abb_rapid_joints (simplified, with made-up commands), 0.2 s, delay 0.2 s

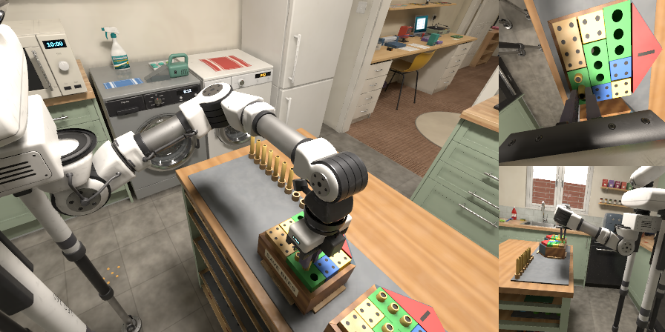R joints -3 108 84 95 71 94 -4, 587 -378 137, 0 0 -100, 100 -1 0, 13. Torso joints 607. Base. Camera 316 -536 606, 45 63 -63, 83 -55 4
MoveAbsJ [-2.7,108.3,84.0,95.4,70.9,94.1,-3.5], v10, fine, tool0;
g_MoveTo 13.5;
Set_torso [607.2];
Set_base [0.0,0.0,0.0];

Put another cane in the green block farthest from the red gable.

MoveAbsJ [-2.9,107.0,85.4,96.7,72.4,92.5,-4.0], v30, fine, tool0;
g_MoveTo 7.4;
